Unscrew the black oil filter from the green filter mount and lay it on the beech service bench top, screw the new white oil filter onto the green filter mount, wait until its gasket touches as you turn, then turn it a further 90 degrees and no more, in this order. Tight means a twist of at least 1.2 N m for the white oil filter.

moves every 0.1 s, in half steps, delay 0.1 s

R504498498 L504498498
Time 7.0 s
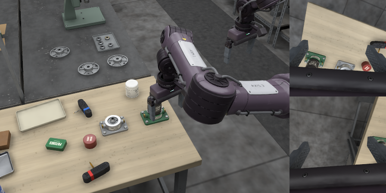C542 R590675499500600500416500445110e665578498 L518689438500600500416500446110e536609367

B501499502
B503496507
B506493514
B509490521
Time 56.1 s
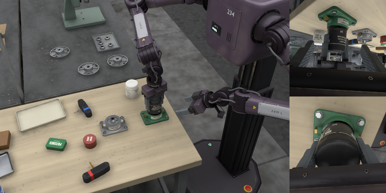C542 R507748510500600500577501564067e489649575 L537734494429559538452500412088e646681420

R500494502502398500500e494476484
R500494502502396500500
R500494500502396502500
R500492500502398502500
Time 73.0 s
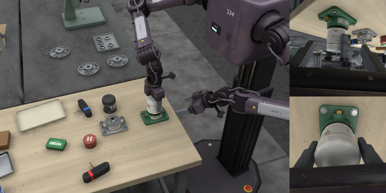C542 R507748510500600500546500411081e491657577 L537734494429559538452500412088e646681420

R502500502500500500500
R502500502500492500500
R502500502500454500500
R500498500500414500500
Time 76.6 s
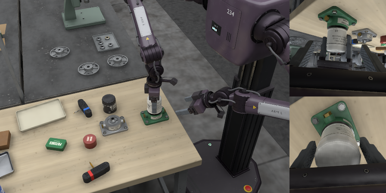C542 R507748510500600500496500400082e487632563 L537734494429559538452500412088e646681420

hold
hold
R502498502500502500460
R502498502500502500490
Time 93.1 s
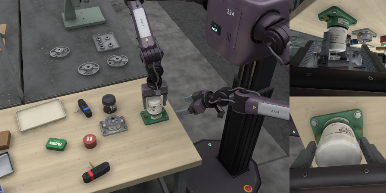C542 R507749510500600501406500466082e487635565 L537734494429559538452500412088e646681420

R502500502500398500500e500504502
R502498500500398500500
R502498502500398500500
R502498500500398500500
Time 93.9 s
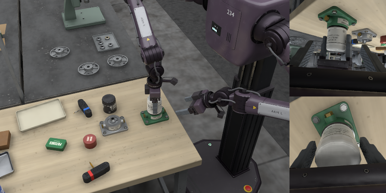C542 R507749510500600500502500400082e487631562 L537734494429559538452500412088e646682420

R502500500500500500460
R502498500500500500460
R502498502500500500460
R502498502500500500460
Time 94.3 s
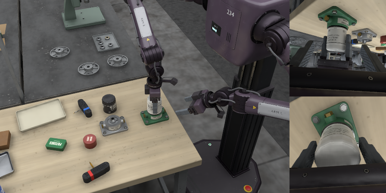C542 R507749510500600500502500400071e487631562 L537734494429559538452500412088e646682420

R502500502500500500460
R502500502500500500490
R502500502500500500490
R502500502500500500490
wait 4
R502500500500544500500
R502500500500588500500
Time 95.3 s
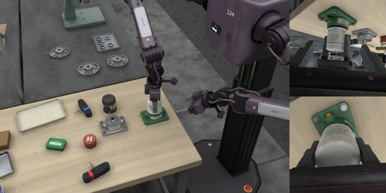C542 R507749510500600501498501400068e487631562 L537734494429559538452500412088e646682420

R502500502500602500500
R502500502500604500500
R502500502500602500500
R502500502500602502500
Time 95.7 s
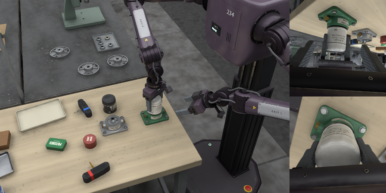C542 R507749509500600501428501431068e487637566 L537734494429559538452500412088e646682420

R502500502500602502500
R502500504500602502500
R502500504500602502500e504520508
R504500504500602502500
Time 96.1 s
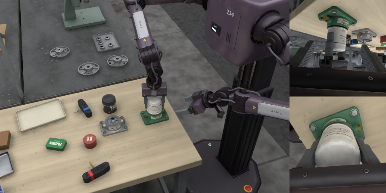C542 R507749509501600500400500503068e487643570 L537734494429559538452500412088e646681420

R504500504500602502500
R504500504500602502500
R504500504500602502500
R506500504502602502500
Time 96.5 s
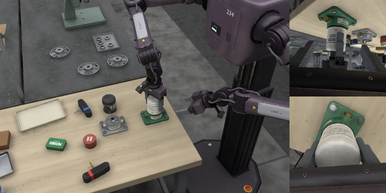C542 R507749509501600500432501573068e488648573 L537735494429559538452500412088e646681420

R506500502502602502500e504518500
R506500502502602502500
R506500502502602502500
R506500502502602502500
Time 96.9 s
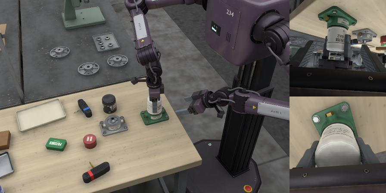C542 R507749510500600500504500600068e490652576 L537735494429559538452500412088e646681420

R506500502502600500500e504514498
R506500500502602500500e500504492
R506500500502602500500e498498490
R506500500502602500500
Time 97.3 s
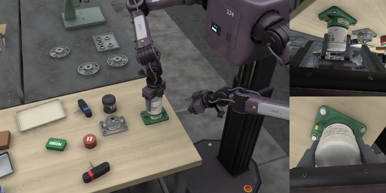C542 R507749510500600500574500568068e491655577 L537734494429559538452500412088e646681420

R506500500502602500500e498498490
R504500500502602500500
R504500500502602500500e498500494
R504500500500602500500e496492490
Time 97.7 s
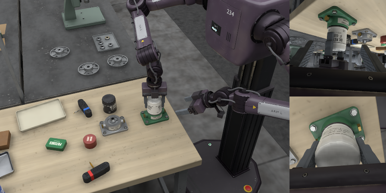C542 R507749510500600500600500495068e491655577 L537735494429559538452500412088e646681420

R504500498500602500500
R504500498500602500500
R502500500500602500500e506516500
R502500500500596500500
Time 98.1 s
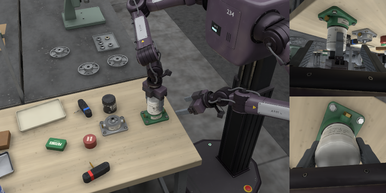C542 R507749510500600500567500426068e491656577 L537734494429559538452500412088e646681420

R502500500500558500500
R502500500500518500500
hold
R502500500500500500500
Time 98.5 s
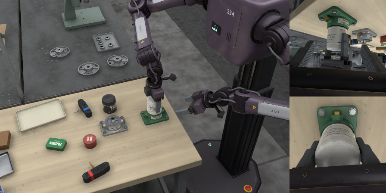C542 R507749510500600500536500407068e492658577 L537734494429559538452500412088e646681420

R502500500500500500515
hold
hold
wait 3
R502498502500492500500
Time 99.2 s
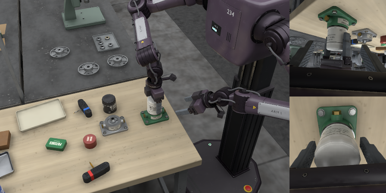C542 R507750510500600500537500407083e492658577 L537735494429559538452500412088e646681420

R502496502500456500500
R500492502500416500500
R500492500500398500500e490476492
R500492500500394500500e490474490
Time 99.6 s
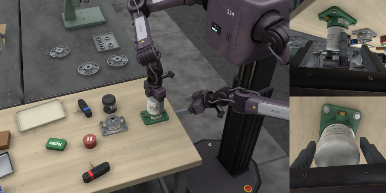C542 R507749510500600500565500424083e491657577 L537734494429559538452500412088e646681420

R502492500500394500500e492476490
R502492502500394500500
R502492502500394500500
R502492502500396500500
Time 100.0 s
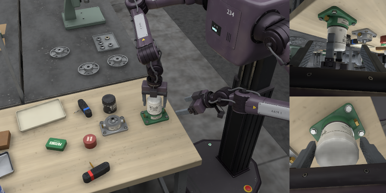C542 R507747510500600500600500496083e489651575 L537734494429559538452500412088e646681420

R502492500500396500500e494478488
R502492500500396500500e492470488
R500492500500394500500
R502492502500394500500
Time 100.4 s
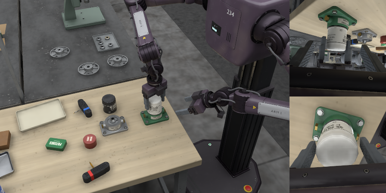C542 R507746510500600500572500570083e488646573 L537735494429559538452500412088e646682420

R502492502500396500500
R500494502500396500500
R502494500500394500500e496472484
R502492500500394500500
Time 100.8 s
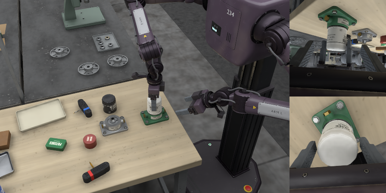C542 R507745510500600500498500600083e487642572 L537734494429559538452500412088e646682420

R502492502500396500500
R502492502500396500500
R502492500500396500500e496470482
R500492502500394500500
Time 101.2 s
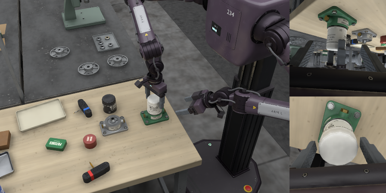C542 R507743510500600500426500567083e487636569 L537734494429559538452500412088e646682420

R500492502500396500500
R502492500500396500500
R502492502500394500500e500490498
R502492502500394498500e500492500
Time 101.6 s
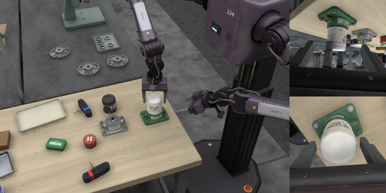C542 R507742510499600500400500493083e487629566 L537735494429559538452500412088e646681420

R502494502500396498500e500498504
R500494500500404500460
R502496502500440500460
R502496500500480500460
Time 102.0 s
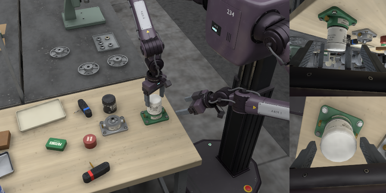C542 R507740510500600500435500424083e487628566 L537735494429559538452500412088e646681420

hold
hold
R500500502500500500460
R502500504500500500490
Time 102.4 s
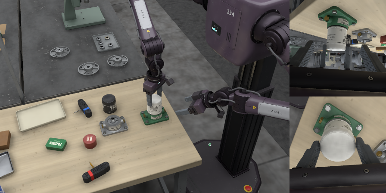C542 R507740509500600500442500419067e487627566 L537734494429559538452500412088e646681420

R502500504500500500490
R502500502500500500490
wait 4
R502500502500544500500
R502500502500588502500
R502500504500602502500
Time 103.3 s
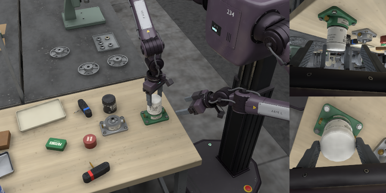C542 R507740509500600500431500427067e487628566 L537735494429559538452500412088e646681420

R502500504500604500500
R502500504500604502500
R504500504500602502500
R504500504500602502500
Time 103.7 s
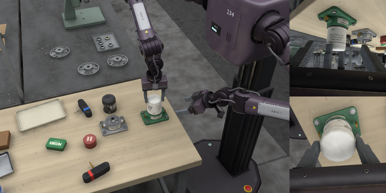C542 R507740509500600500400500497067e487634570 L537734494429559538452500412088e646681420

R504500504500604502500
R504500504500602502500e502518506
R506500504500602502500
R506500504502604502500
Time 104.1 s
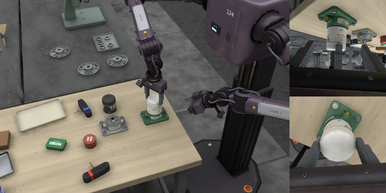C542 R507740509500600500428500569067e487639573 L537734494429559538452500412088e646681420

R506500502502596500500
R506500502502558500500
R506500502502520500500
hold
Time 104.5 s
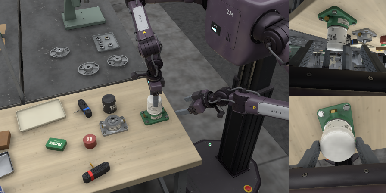C542 R507740510500600500483500599067e488643575 L537735494429559538452500412088e646681420

hold
R508500502502516500500
R508500502502530500500
R508500502502534500500e498500496
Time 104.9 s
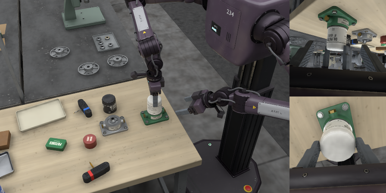C542 R507740510499600500490500599067e488643575 L537735494429559538452500412088e646681420

R508500502502532500500
R508500500502520498500
hold
hold
